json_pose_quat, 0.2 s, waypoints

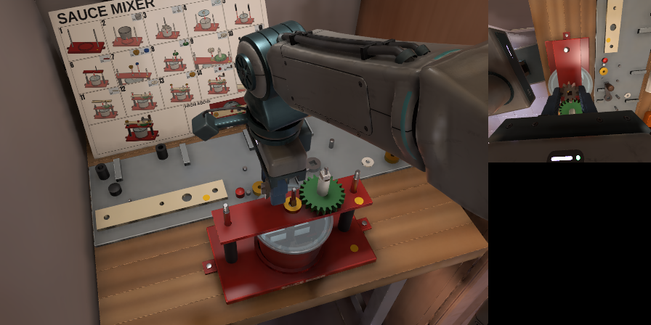R 400 13 1077, 0 0 -100, 99 -16 0, 33. Camera 60 196 1599, 59 -24 -77, -42 -91 -4
{"arm": {"position": [0.400, 0.013, 1.077], "rotation": [0.000, 0.760, 0.649, 0.001], "gripper": 0.033}}

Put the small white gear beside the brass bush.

{"arm": {"position": [0.397, -0.011, 1.104], "rotation": [0.001, 0.762, 0.647, 0.000], "gripper": 0.024}}
